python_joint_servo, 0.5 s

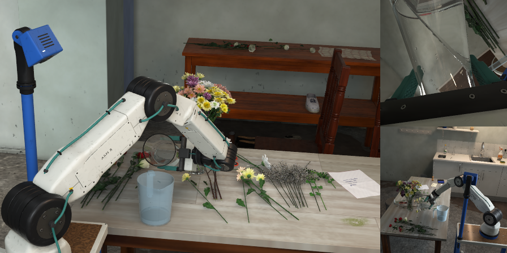R joints -51 55 80 68 101 -21, 464 582 170, -96 26 -12, -2 -48 -88, 89. Camera 707 -1250 1000, -8 93 -37, 99 10 3
arm.servo_j([-0.896, 0.957, 1.402, 1.189, 1.760, -0.370])
arm.gripper.move(0.089)

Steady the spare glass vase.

arm.servo_j([-0.891, 0.944, 1.427, 1.219, 1.780, -0.504])
arm.gripper.move(0.078)
